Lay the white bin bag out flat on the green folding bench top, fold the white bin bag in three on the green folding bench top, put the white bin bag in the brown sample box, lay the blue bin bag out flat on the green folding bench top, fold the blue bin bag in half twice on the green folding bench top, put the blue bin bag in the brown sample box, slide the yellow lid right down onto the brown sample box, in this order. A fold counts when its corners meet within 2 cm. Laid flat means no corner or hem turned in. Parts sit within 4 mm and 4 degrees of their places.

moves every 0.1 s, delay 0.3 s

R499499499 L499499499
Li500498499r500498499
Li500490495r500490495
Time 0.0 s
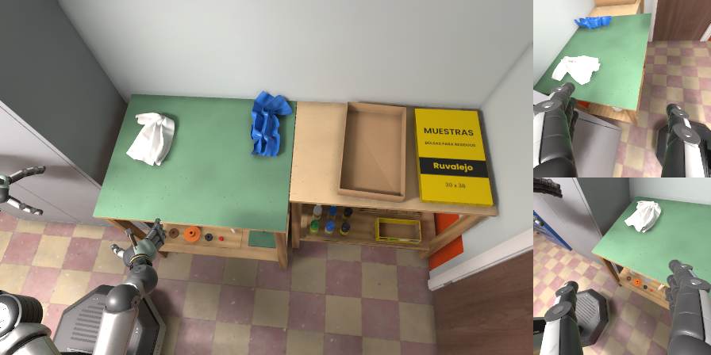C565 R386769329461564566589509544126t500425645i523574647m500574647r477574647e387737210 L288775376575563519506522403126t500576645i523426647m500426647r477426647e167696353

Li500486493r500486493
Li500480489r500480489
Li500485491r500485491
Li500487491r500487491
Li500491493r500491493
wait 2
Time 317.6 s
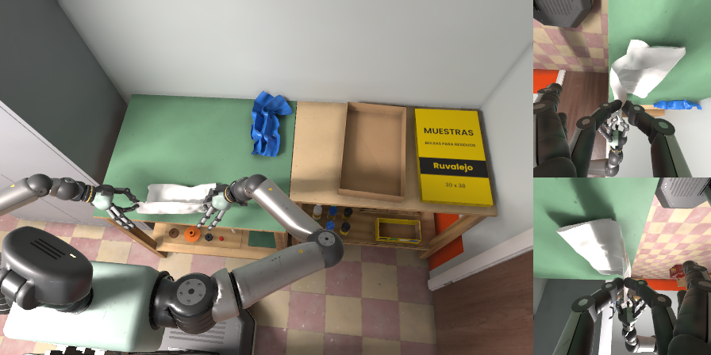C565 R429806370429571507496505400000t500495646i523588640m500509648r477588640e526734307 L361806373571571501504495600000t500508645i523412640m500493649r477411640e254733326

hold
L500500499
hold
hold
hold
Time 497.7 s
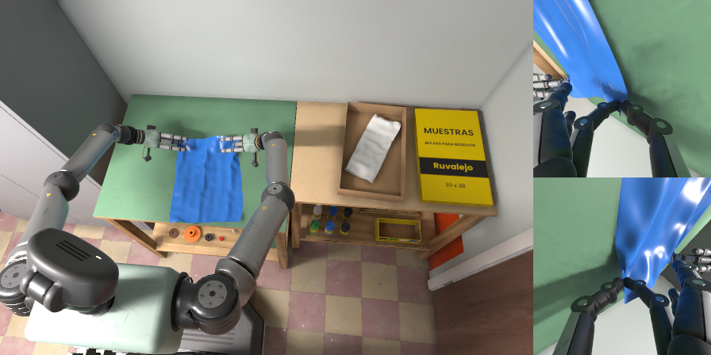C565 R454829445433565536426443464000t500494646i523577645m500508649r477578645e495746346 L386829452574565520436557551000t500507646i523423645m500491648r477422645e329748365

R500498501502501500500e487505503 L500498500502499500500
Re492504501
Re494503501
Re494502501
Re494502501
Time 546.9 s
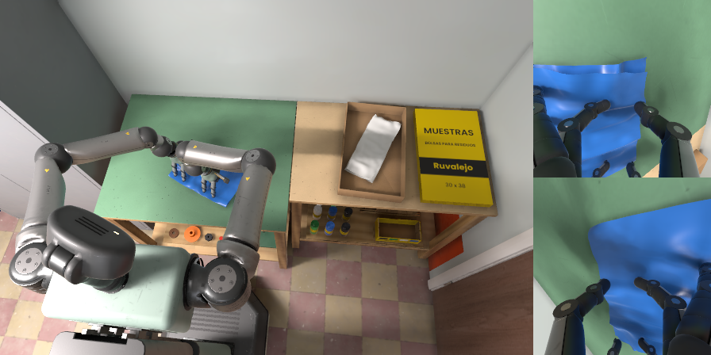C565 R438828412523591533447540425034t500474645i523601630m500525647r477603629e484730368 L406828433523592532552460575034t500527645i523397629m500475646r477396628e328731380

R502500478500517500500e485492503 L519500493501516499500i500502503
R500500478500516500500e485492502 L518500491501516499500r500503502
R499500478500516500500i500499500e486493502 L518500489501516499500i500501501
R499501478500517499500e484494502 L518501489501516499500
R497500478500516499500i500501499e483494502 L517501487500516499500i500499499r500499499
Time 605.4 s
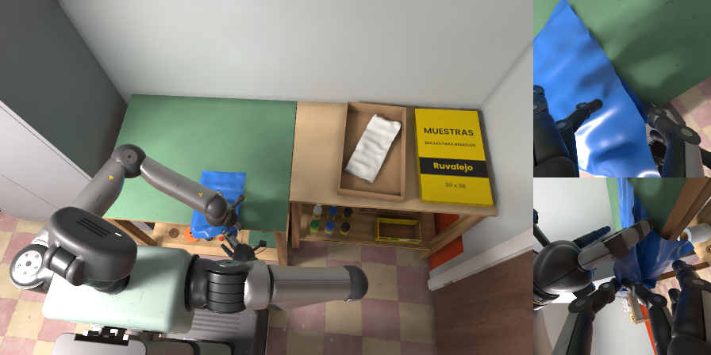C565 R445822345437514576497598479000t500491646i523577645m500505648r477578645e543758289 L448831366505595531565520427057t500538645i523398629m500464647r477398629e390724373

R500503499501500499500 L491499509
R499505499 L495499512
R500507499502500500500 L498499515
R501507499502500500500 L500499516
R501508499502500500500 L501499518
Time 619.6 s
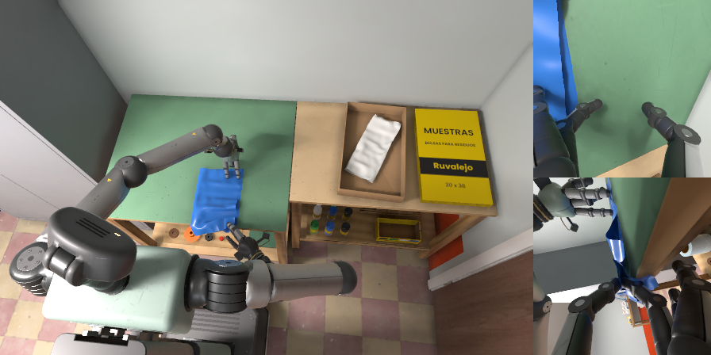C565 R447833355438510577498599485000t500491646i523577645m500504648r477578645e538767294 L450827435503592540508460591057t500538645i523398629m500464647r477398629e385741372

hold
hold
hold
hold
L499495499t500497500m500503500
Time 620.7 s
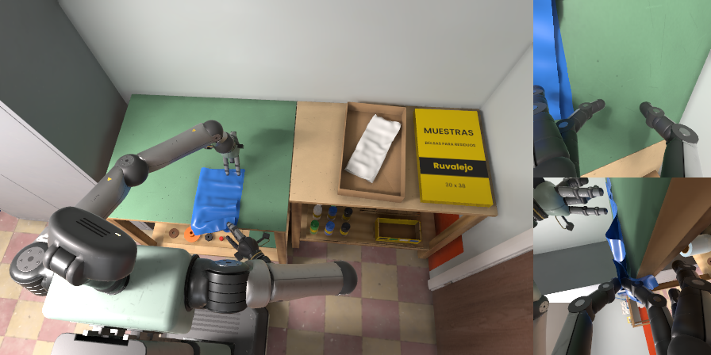C565 R447833355438510578498599486000t500491646i523577645m500504648r477578645e538767294 L450822436503591541509459591049t500534645i523398629m500468647r477398629e386739373

R499500500 L498493484500517506500m500499500
L498495484500518507500
L498494484499517507500
L499494484499517507500
L498495484500517506500
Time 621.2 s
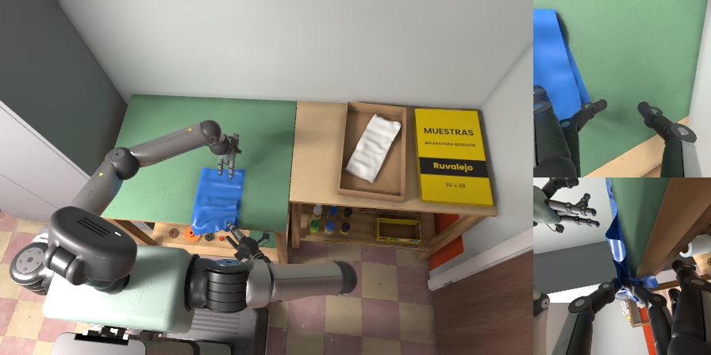C565 R447833355438510578498599486000t500491646i523577645m500504648r477578645e538767294 L451816429506592539537462584044t500532645i523398630m500470646r477397629e380734376

L498495484500517506500
R499500500 L498495484500518507500
L499495484500517507500e501487501
L499495484500517507500e501485501
L499494484500517506500e500487501
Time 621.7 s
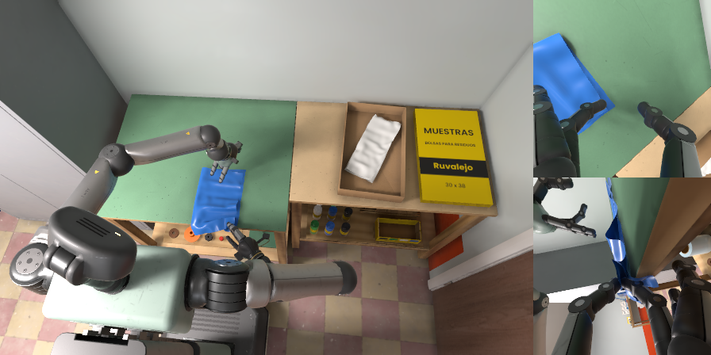C565 R447833355438510578498599486000t500491646i523577645m500504648r477578645e538767294 L450813421507593537567469567045t500532645i523398630m500470646r477397629e377731378

L498494484499517506500e502483500
L497495484499517507500e503483500
L498495484500517507500e504487499
L499496484500517507500
L500495485500518506500e505486498
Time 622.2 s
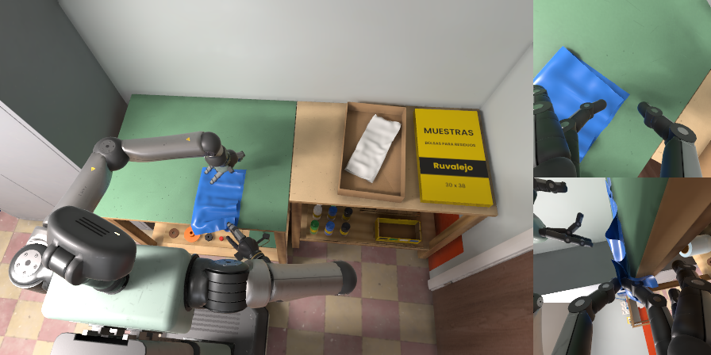C565 R447833355438510578498599486000t500491646i523577645m500504648r477578645e537767294 L450811412507594534589479541045t500532645i523398630m500470646r477397629e376723379

L499499484500518506500e506483497
L499501484500517506500
L501503483500517506500
L502506484500518505500
L502506484500518505500
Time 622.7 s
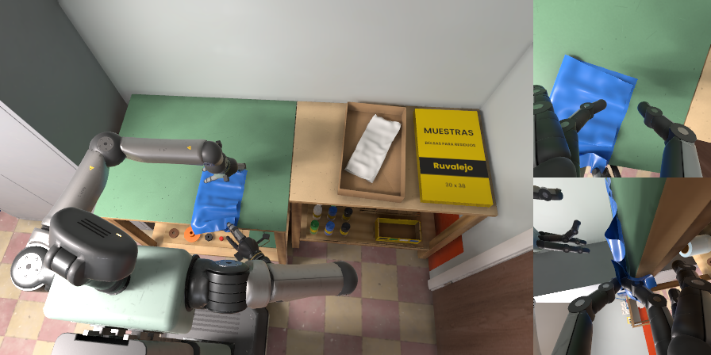C565 R447834355438510578498599486000t500491646i523577645m500504648r477578645e538767294 L450809404506594532599491509045t500532645i523398630m500470646r477397629e378715378

L501506484501517505500
L501507484501517505500e504506499
L502507484500518505500
L502507484500518505500
L502506484501517505500
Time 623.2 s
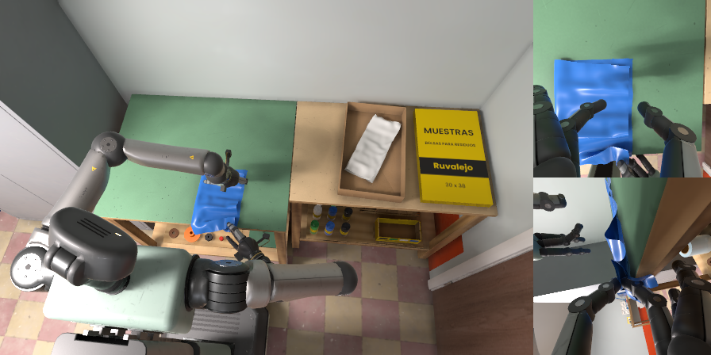C565 R447834355438510578498599486000t500491646i523577645m500504648r477578645e538767294 L451813396507595530598500478045t500532645i523398630m500470646r477397629e380713377

L502506484501517505500
L502507484500517505500
L501508485500516505500
L501510486501514505500
L500514487502510504500
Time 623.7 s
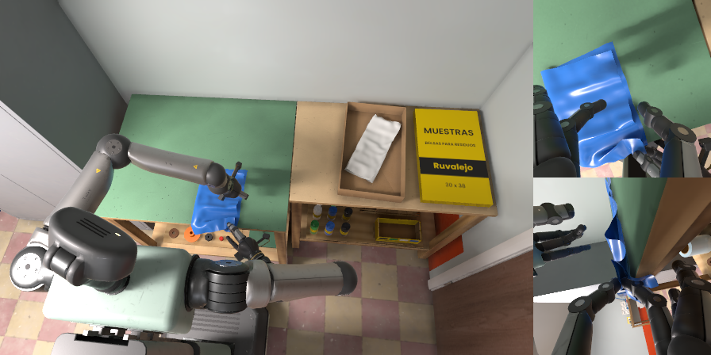C565 R447834355438510578498599486000t500491646i523577645m500504648r477578645e538767294 L453817387507596529582510444045t500532645i523398630m500470646r477397629e384714375

L499517490502505503500
L497518492503502503500e510518496
L497517493503500502500e506525496
L498513494502499501500
L498508497501499501500
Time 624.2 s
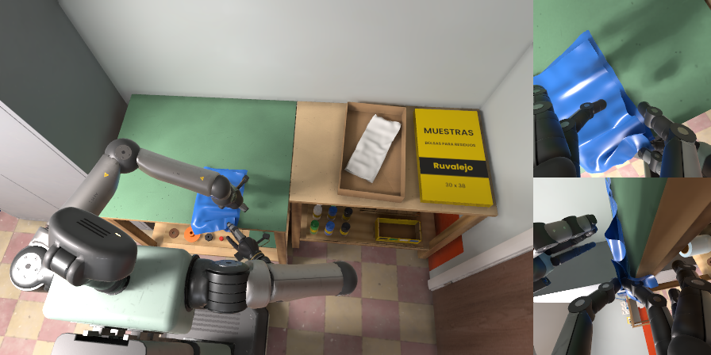C565 R447834355438510578498599486000t500491646i523577645m500504648r477578645e538767294 L454825380505595530569518430045t500532645i523398630m500470646r477397629e389717373

L499504498
hold
hold
hold
L498499501
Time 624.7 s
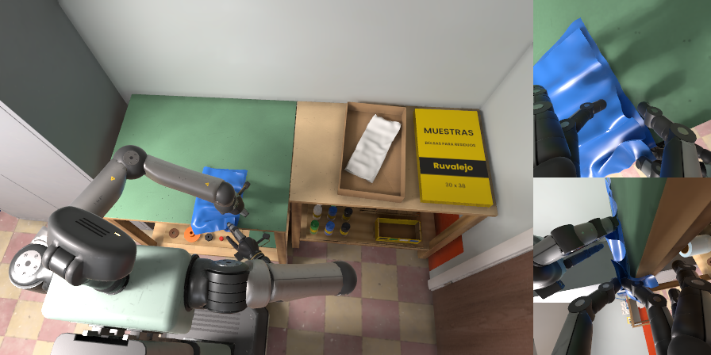C565 R447834355438510578498599486000t500491646i523577645m500504648r477578645e537767294 L453830378502595532569522431045t500532645i523398630m500470646r477397629e391724372

L496499502
L493500504
R499499499 L491500506
R499499498 L489500506
R499499497 L487500505
R498498496 L487500505
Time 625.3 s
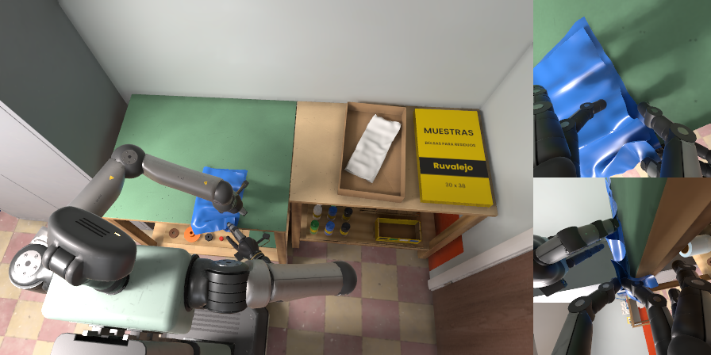C565 R447834355438510578498599486000t500491646i523577645m500504648r477578645e537767294 L452830380503595532569522431045t500532645i523398630m500470646r477397629e390724372

R498498494 L489499504
R499498492501499500500 L492499504
R499499490502499500500 L495499503
R499499489502500500500 L497499504
R499499489502500500500 L499499507
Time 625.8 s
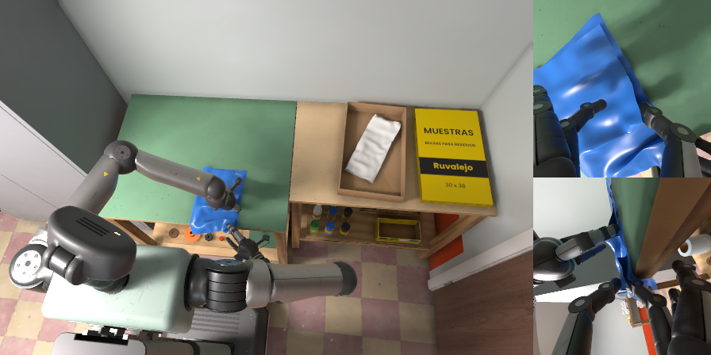C565 R447833353438510578499599486000t500491646i523577645m500504648r477578645e537767293 L446831383503595532569521431045t500532645i523398630m500470646r477397629e385723375

R499499491502500500500 L501499510
R499499495 L502499512
R499500497501500499500 L503499515
L503499516
R499499498501500500500 L503499516
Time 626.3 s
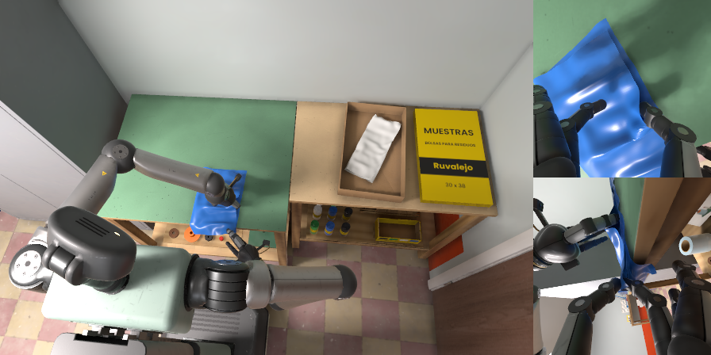C565 R447833348437507578499599489000t500491646i523577645m500504648r477578645e537768291 L445831387503595532569521431045t500532645i523398630m500470646r477397629e383723376

R499499498 L503498516
L502498516
L502499517
R500499499 L502499517
L502499516e502507499
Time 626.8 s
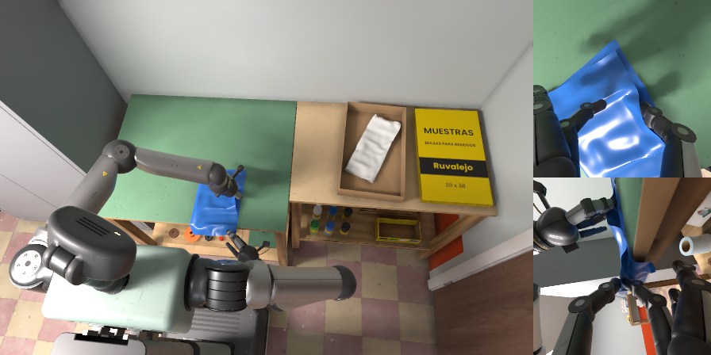C565 R447833347437507578499600491000t500491646i523577645m500504648r477578645e537768291 L447831396503595532569521431045t500532645i523398630m500470646r477397629e384723376

L502499516501500500500e499513500
L502499516
L502499515
R499499499 L502498513
L501499509
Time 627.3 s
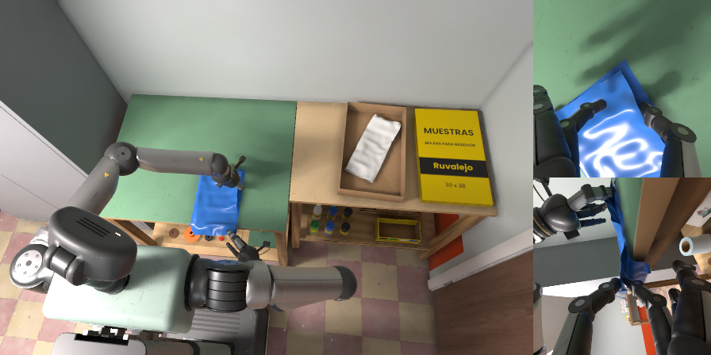C565 R448833347437507578499600491000t500491646i523577645m500504648r477578645e537768291 L449831406502595532569522431045t500532645i523398630m500470646r477397629e384725375

L500499505
hold
hold
hold
hold
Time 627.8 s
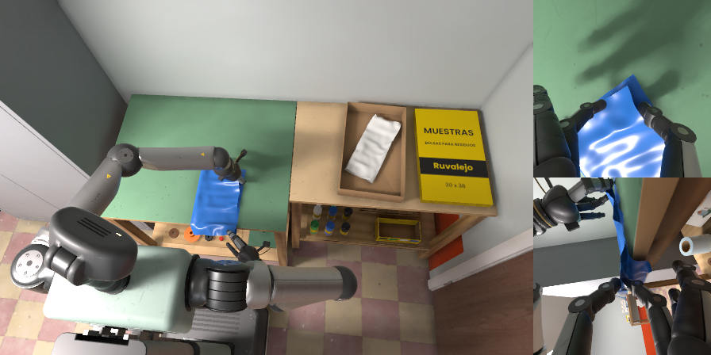C565 R448833347437507578499600491000t500491646i523577645m500504648r477578645e537768290 L450830412502595532569522431045t500532645i523398630m500470646r477397629e385726375

hold
Lt500498500m500501500
Lt500495500m500504500
hold
Lt500495500m500504500
Lt500495500m500504500
Lt500495500m500504500
Lt500495500m500504500
Lt500495500m500504500
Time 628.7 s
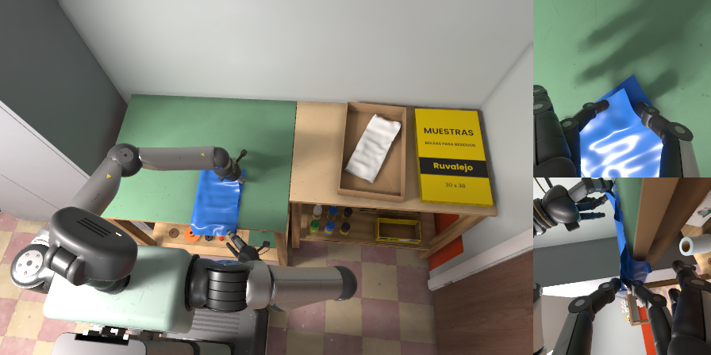C565 R448833347437507578499600491000t500491646i523577645m500504648r477578645e537768290 L450831412503595532569522431035t500527645i523398630m500474646r477397629e385726375

Lt500495500m500504500
Lt500495500m500504500
Lt500495500m500504500
Lt500495500m500504500
Lt500495500m500504500
